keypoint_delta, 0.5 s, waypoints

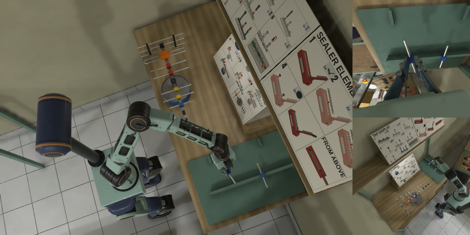R 66 1621 260, 14 96 -25, 87 0 50, 17. Base. Camera 1782, -11 94 31, 99 11 0

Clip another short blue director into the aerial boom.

R409453598546501527501501526 B500500500
